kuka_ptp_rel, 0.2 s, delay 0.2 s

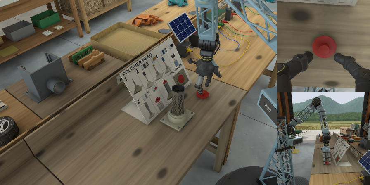R joints 38 46 -37 127 63 28 15, 237 -465 68, 0 0 -100, -78 -63 0, 46, tips 0 -36 176, 30 125 157, 0 33 178, -30 123 159. Torso joints 577. Base. Camera 698 495 927, -8 -76 -64, -98 18 -9

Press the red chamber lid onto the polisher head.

PTP_REL {A1 1.05, A2 0.97, A3 1.34, A4 -0.38, A5 1.34, A6 -0.86, A7 -1.17}
GRIP(35.1)
SET_thumb({thumb_x 0.0, thumb_y 2.0, thumb_z 0.0})
SET_middle({middle_x 0.0, middle_y -2.6, middle_z 0.0})
